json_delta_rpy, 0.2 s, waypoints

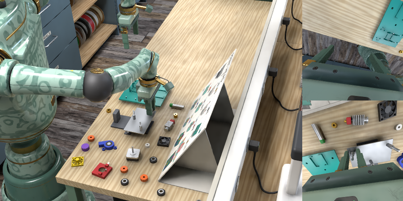R 505 -24 45, 0 -1 -100, -35 -94 1, 22. L 432 317 151, 1 0 -100, -29 -96 0, 110. Base. Camera 563 -1274 1055, -3 79 -61, 100 -1 -6

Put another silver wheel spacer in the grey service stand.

{"right": {"position": {"x": 0.2, "y": -6.7, "z": 38.8}, "rotation": {"roll": 0.1, "pitch": -0.1, "yaw": 0.0}}, "left": {"position": {"x": -0.2, "y": 0.0, "z": 0.3}}, "base": {"forward": 0.4, "left": -0.1, "turn_left": 0.1}}
